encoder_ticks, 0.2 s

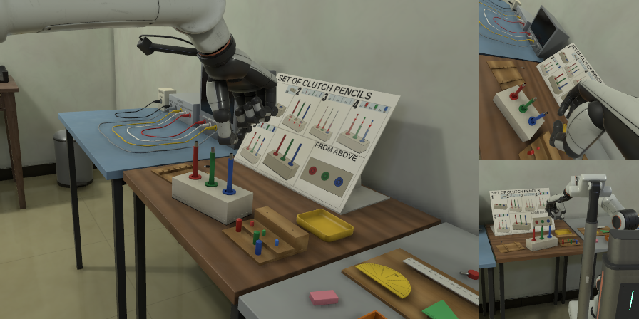R joints -24 -13 98 -9 63 -42, 513 246 172, 16 -5 -99, 71 69 8, 3, tips 24 49 155, 25 85 157, 8 61 105, -14 57 94, -30 57 83. Torso joints 162. Camera 249 -454 388, 34 89 -32, 94 -34 6
1770,1901,3159,1948,2763,1574,3,24,49,155,25,85,157,8,61,105,-14,57,94,-30,57,83,162

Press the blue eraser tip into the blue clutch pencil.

1878,1930,3130,2082,2852,1311,3,24,48,155,25,84,157,9,62,105,-14,58,93,-30,56,84,162
